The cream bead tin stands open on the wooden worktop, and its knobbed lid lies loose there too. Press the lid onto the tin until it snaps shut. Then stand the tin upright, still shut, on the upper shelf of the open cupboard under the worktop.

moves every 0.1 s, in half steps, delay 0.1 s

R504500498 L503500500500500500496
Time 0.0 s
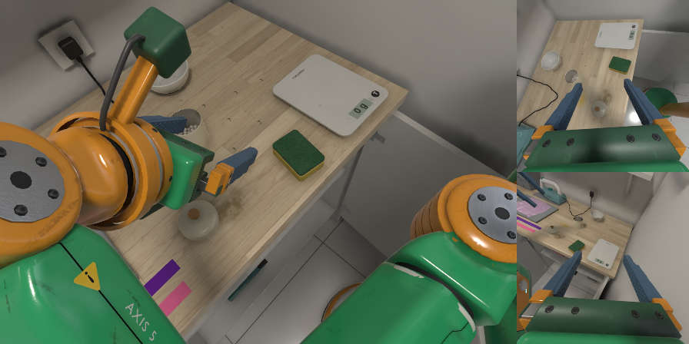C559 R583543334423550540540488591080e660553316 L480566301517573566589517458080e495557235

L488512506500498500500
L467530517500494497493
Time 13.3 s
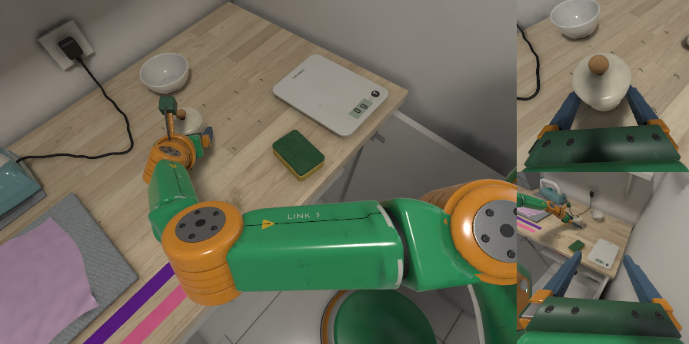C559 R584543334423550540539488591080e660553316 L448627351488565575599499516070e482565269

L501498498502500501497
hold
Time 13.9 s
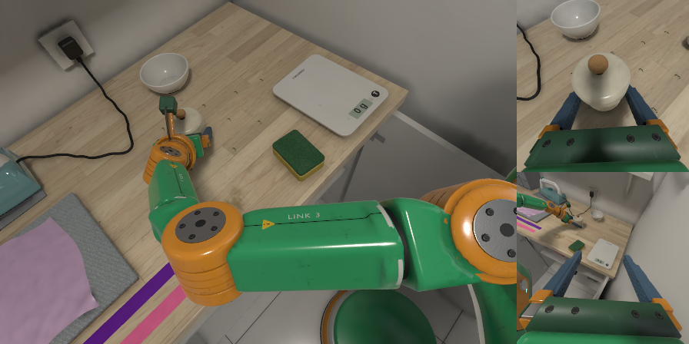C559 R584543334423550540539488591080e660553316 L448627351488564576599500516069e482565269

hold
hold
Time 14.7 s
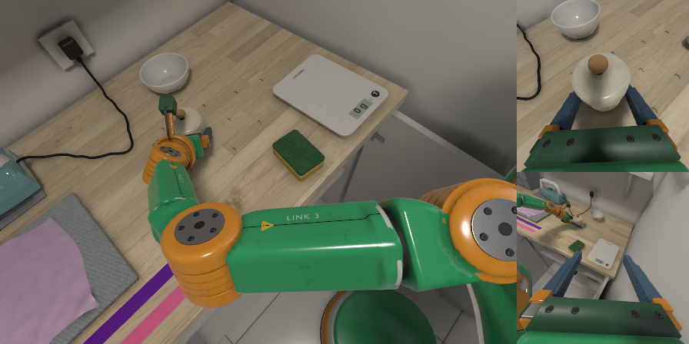C559 R583543334423551540539488591080e660553316 L448627351488564575599500516069e482565269

hold
hold
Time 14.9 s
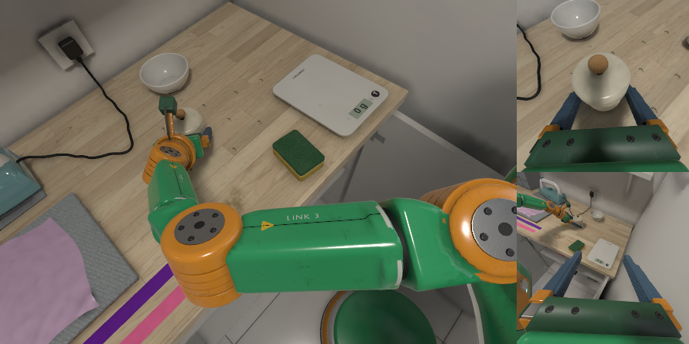C559 R583543334423551540539488591080e660553316 L448627351488564575599500516069e482565269

hold
hold
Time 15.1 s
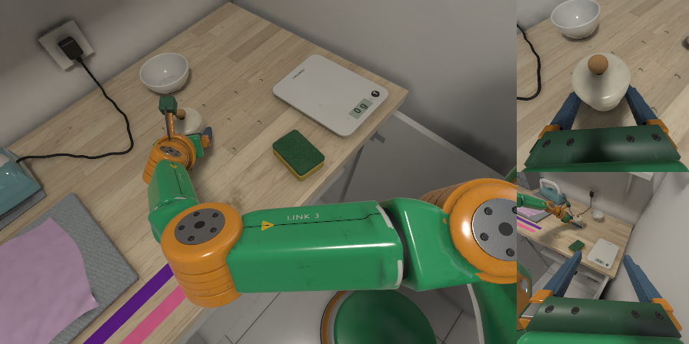C559 R583543334423551540540488591080e660553316 L448627351488564575599500516069e482565269

hold
hold
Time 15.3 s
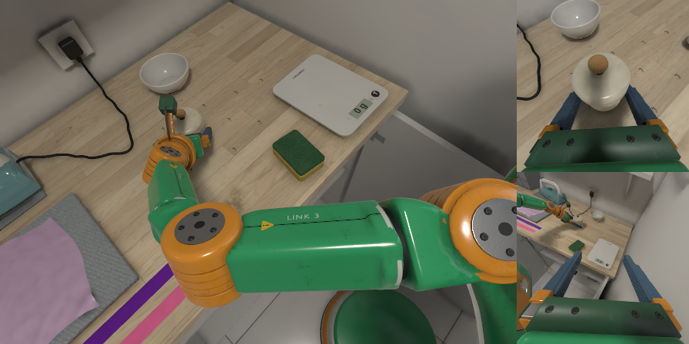C559 R583543334423551540539488591080e660553316 L448627351488564575599500516069e482565269

hold
hold
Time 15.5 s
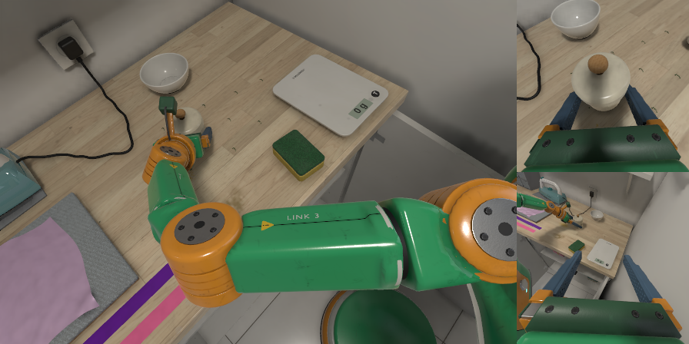C559 R583543334423551540539488591080e660553316 L448627351488564575599500516069e482565269

hold
hold
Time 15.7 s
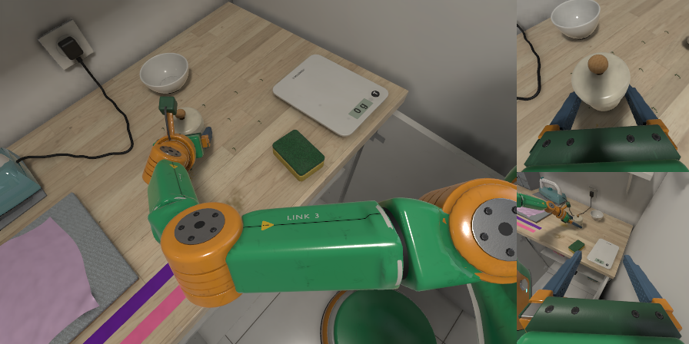C559 R583543334423551540539488591080e660553316 L448627351488564575599500516069e482565269

hold
hold
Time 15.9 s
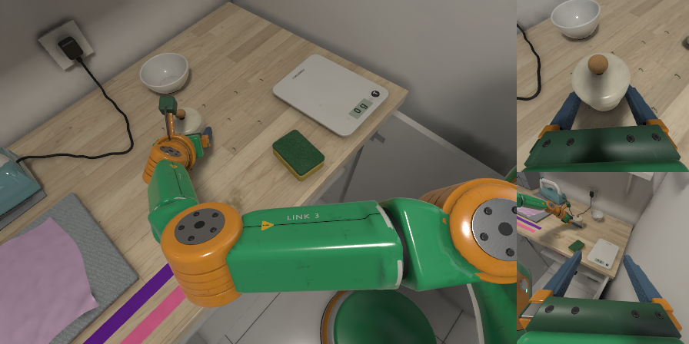C559 R583543334423551540539488591080e660553316 L448627351488564575599500516069e482565269

hold
hold
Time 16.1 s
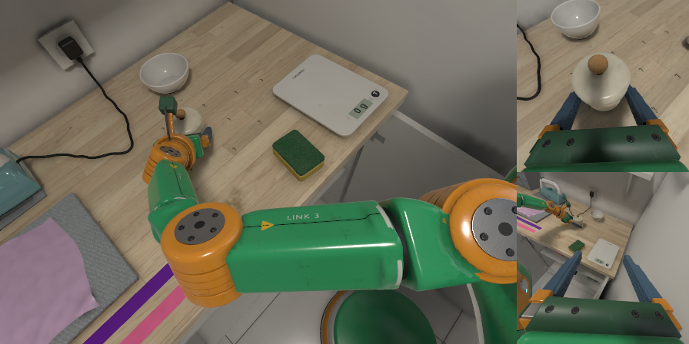C559 R583543334423551540539488591080e660553316 L448627351488564575599500516069e482565269

hold
hold
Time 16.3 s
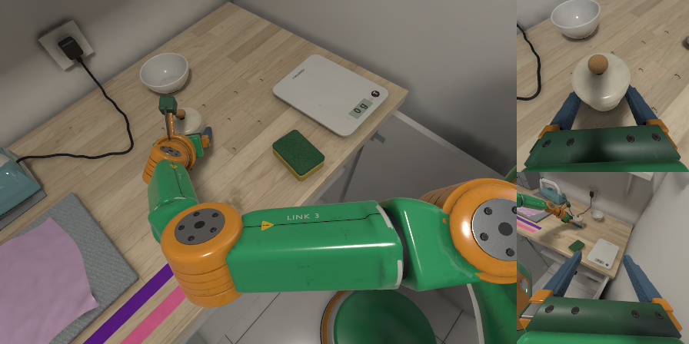C559 R583543334423551540539488591080e660553316 L448627351488564575599500516069e482565269

hold
hold
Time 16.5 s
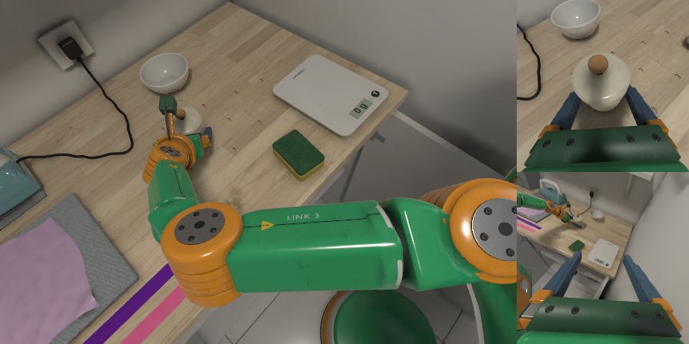C559 R583543334423551540539488591080e660553316 L448627351488564575599500516069e482565269

hold
hold
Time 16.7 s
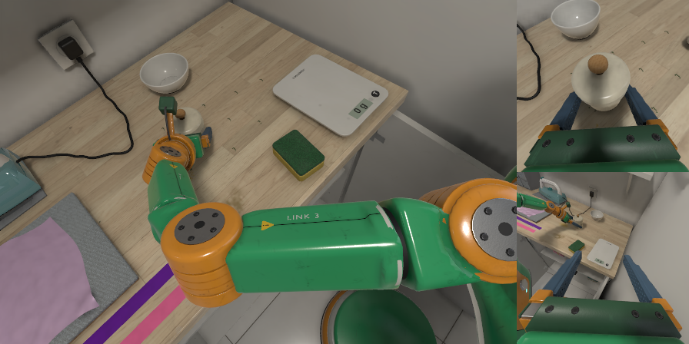C559 R583543334423551540539488591080e660553316 L448627351488564575599500516069e482565269

hold
hold
